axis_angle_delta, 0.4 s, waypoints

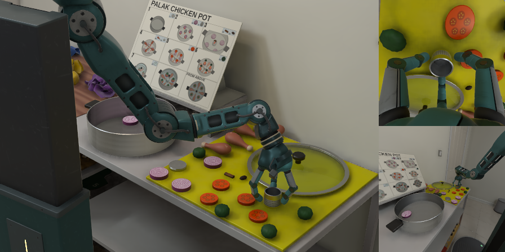R 376 -389 43, 0 0 -100, 15 99 0, 59, tips 0 -38 152, 33 19 152, -33 19 153. Base. Camera -947 -932 978, 76 47 -46, 53 -85 1

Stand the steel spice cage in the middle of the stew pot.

position: 0.0 0.0 0.0; gripper: 3.9; thumb: 0.0 0.8 0.0; index: -0.8 -0.5 0.0; middle: 0.9 -0.5 0.0
